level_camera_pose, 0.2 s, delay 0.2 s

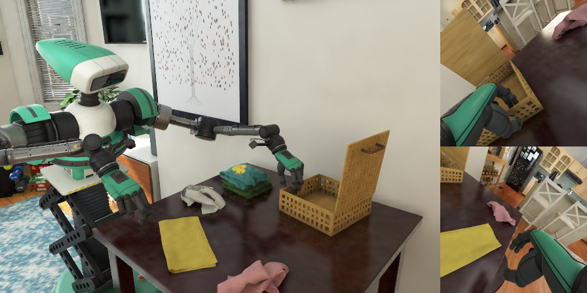R -238 466 822, 13 99 0, 75 -9 -65, 40, tips 15 19 124, 23 74 125, 6 74 125, -10 40 66, -22 39 59. L 234 543 1127, 5 100 -7, -60 9 80, 26, tips 15 -26 124, 24 -67 126, 7 -67 126, -10 -40 66, -21 -39 60. Camera 1352, -1 32 95, 100 3 0
R441616455513599500575491435040t500500500i500500500m500500500r500500500l500500500 L559636532505600493440509580026t500500500i500500500m500500500r500500500l500500500

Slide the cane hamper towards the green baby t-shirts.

Rl500499500 L558636532505600493440509580009t500492500i500511500m500510500
